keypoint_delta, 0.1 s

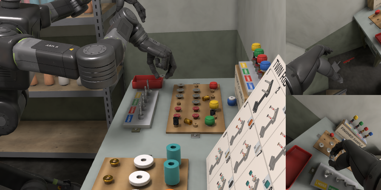R 35 429 1190, 4 100 0, 99 -4 -12, 18, tips 16 30 124, 24 65 125, 6 63 125, -10 41 58, -21 40 52. L -79 312 1563, 0 100 0, -99 0 -12, 96, tips 15 12 123, 21 -106 124, 4 -106 125, -13 -107 122, -28 -104 102. Base. Camera 508, -3 39 92, 100 7 0

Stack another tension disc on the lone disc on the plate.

R460490488513499496483501498t501511497i499494498m500494498r500500500l500500499 L500500500 B500500500
